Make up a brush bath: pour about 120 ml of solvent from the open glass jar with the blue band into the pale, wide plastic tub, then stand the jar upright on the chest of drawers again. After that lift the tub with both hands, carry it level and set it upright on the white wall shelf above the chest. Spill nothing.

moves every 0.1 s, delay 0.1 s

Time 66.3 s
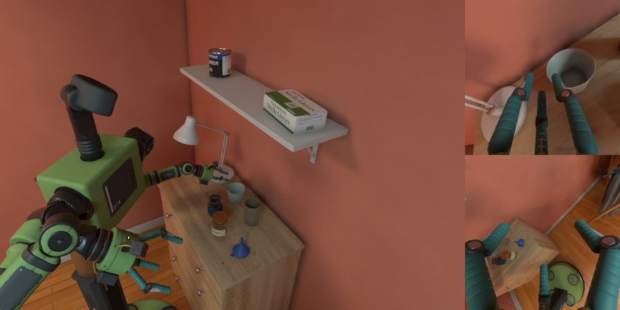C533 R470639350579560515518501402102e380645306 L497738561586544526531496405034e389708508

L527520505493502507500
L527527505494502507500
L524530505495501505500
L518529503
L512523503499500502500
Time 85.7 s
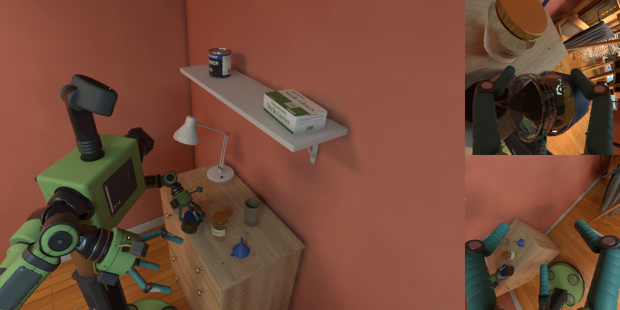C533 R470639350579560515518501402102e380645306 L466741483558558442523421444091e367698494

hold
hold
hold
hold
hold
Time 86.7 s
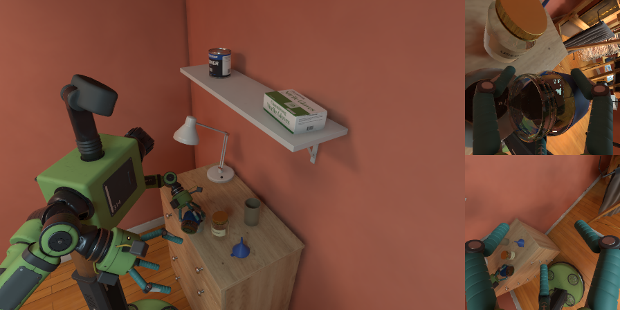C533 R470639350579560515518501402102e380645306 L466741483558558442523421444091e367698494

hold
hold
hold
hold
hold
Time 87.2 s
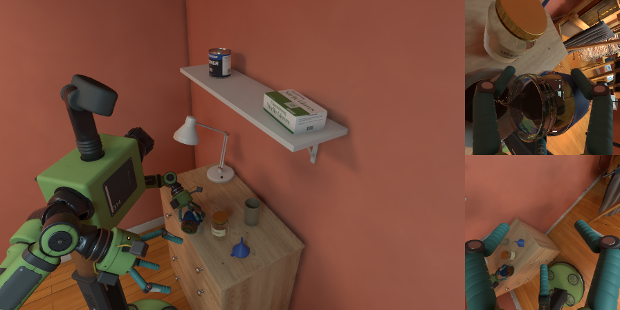C533 R470639350579560515518501402102e380645306 L466741483558558442523421444091e367698494

hold
hold
hold
hold
hold
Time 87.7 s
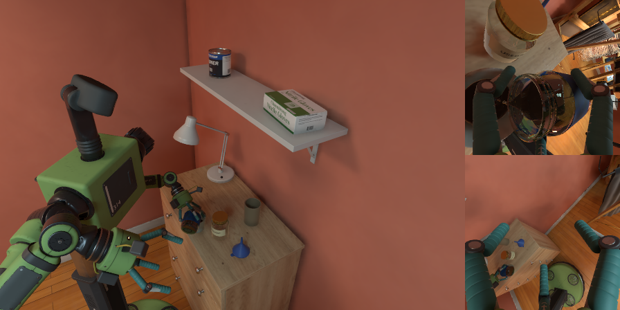C533 R470639350579560515518501402102e380645306 L466741483558558442523421444091e367698494

hold
hold
hold
hold
hold
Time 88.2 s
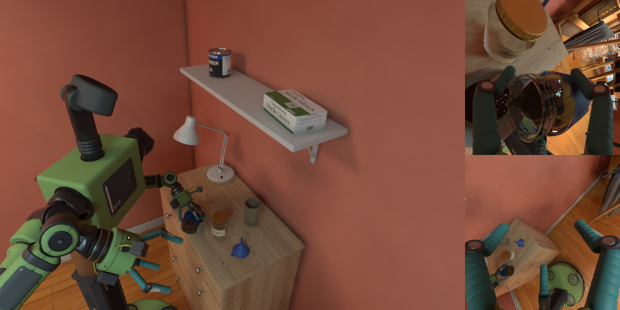C533 R470639350579560515518501402102e380645306 L466741483558558442523421444091e367698494

hold
hold
hold
hold
hold
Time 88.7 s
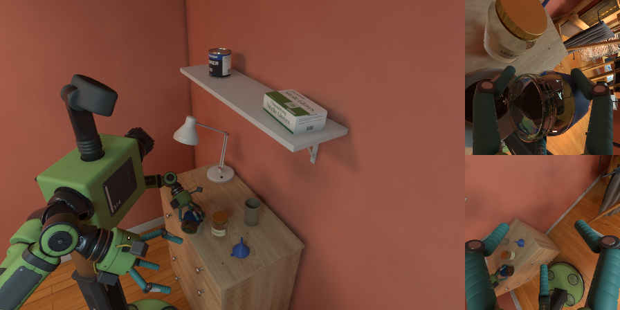C533 R470639350579560515518501402102e380645306 L466741483558558442523421444091e367698494

hold
hold
hold
hold
hold
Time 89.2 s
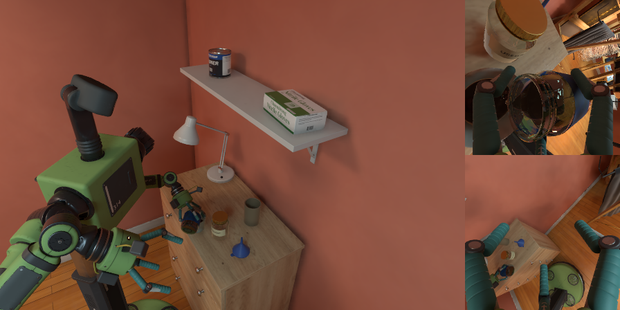C533 R470639350579560515518501402102e380645306 L466741483558558442523421444091e367698494

hold
hold
hold
hold
hold
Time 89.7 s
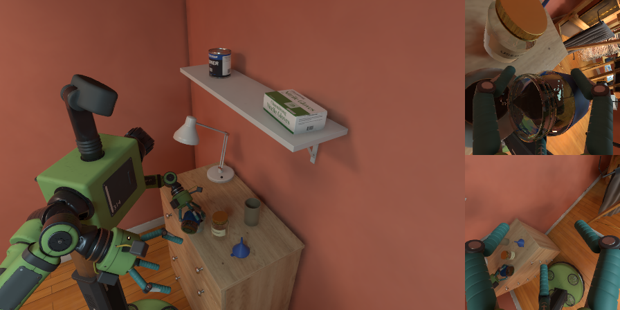C533 R470639350579560515518501402102e380645306 L466741483558558442523421444091e367698494

hold
hold
hold
hold
hold
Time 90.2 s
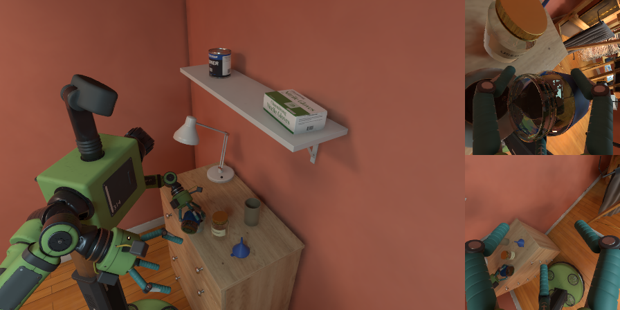C533 R470639350579560515518501402102e380645306 L466741483558558442523421444091e367698494

hold
hold
hold
hold
hold
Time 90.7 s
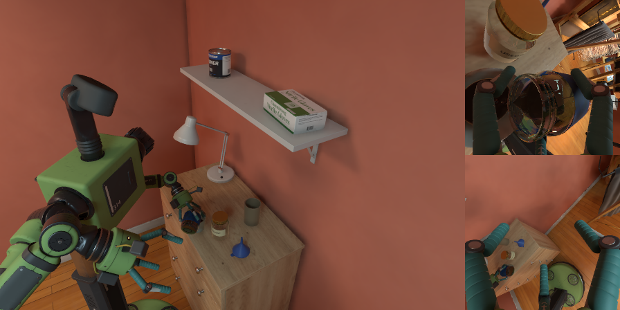C533 R470639350579560515518501402102e380645306 L466741483558558442523421444091e367698494

hold
hold
hold
hold
hold
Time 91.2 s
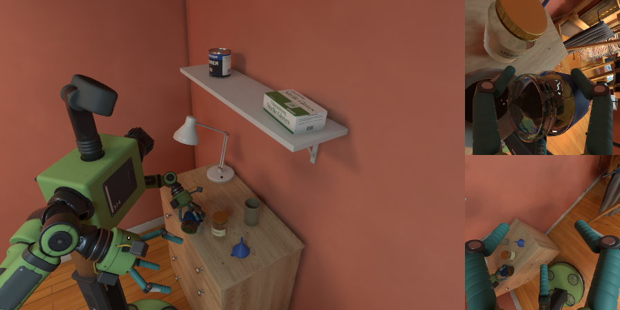C533 R470639350579560515518501402102e380645306 L466741483558558442523421444091e367698494

hold
hold
hold
hold
hold
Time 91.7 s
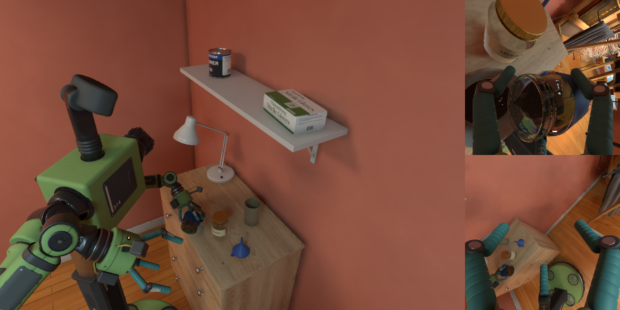C533 R470639350579560515518501402102e380645306 L466741483558558442523421444091e367698494

hold
hold
hold
hold
hold
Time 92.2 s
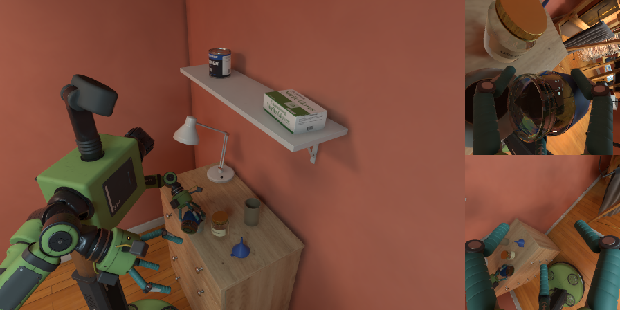C533 R470639350579560515518501402102e380645306 L466741483558558442523421444091e367698494

hold
hold
hold
hold
hold
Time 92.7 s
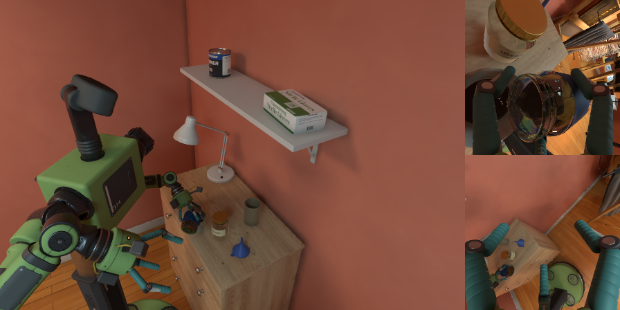C533 R470639350579560515518501402102e380645306 L466741483558558442523421444091e367698494

hold
hold
hold
L501498501496496504500
L502497502492493508500
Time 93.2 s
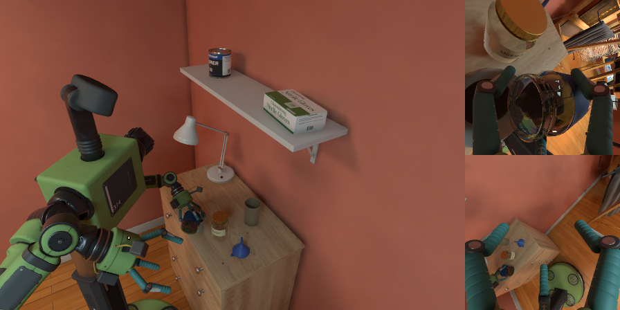C533 R470639350579560515518501402102e380645306 L466741483558558442523421444091e367698494

L503497502492493508500
L502498501
hold
hold
hold
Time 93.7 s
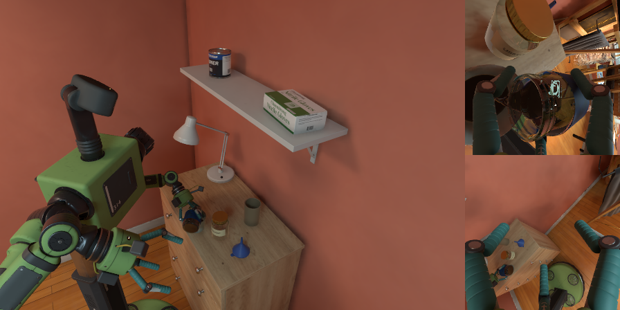C533 R470639350579560515518501402102e380645306 L467741483557558442533419452091e368699495

hold
hold
hold
hold
hold
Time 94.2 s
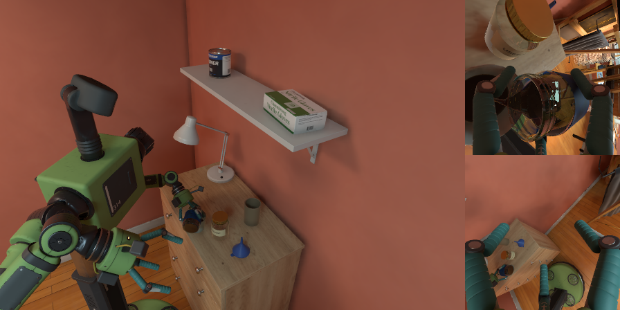C533 R470639350579560515518501402102e380645306 L467741483557558442533419452091e368699495

hold
hold
hold
hold
hold
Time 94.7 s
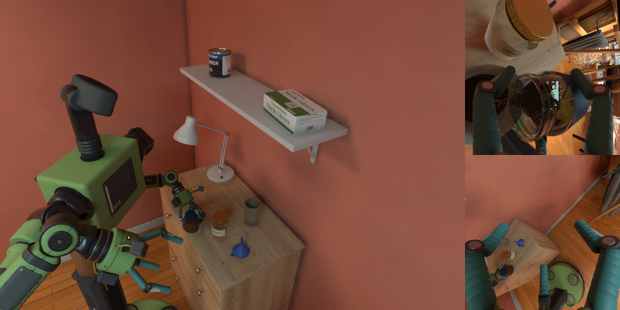C533 R470639350579560515518501402102e380645306 L467741483557558442533419452091e368699495

hold
hold
hold
hold
hold
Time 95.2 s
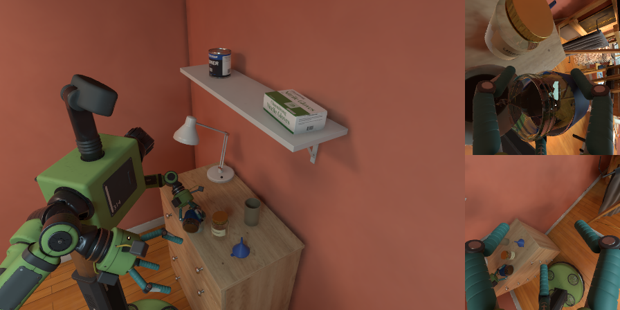C533 R470639350579560515518501402102e380645306 L467741483557558442533419452091e368699495

hold
hold
hold
hold
hold
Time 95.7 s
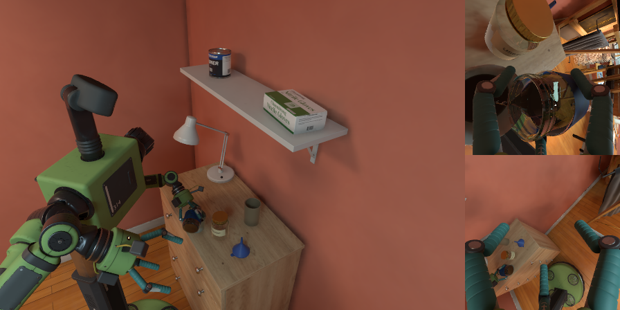C533 R470639350579560515518501402102e380645306 L467741483557558442533419452091e368699495

hold
hold
hold
hold
hold
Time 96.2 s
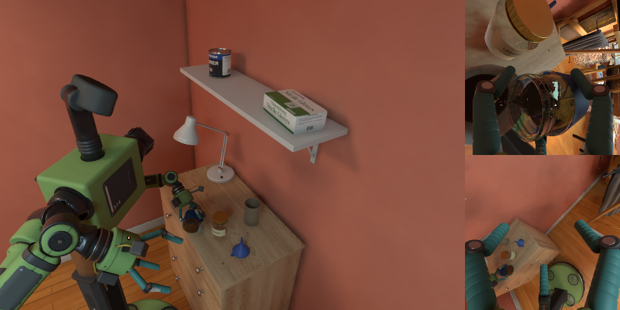C533 R470639350579560515518501402102e380645306 L467741483557558442533419452091e368699495

hold
hold
hold
hold
hold
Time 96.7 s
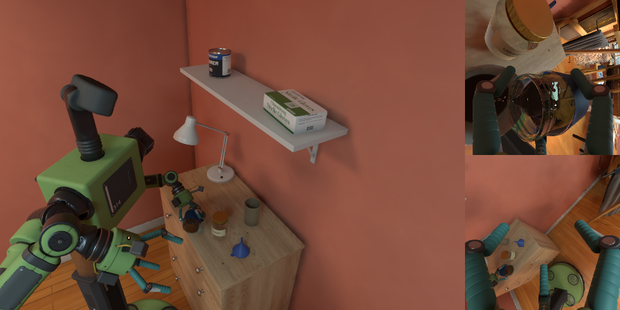C533 R470639350579560515518501402102e380645306 L467741483557558442533419452091e368699495

hold
hold
hold
hold
hold
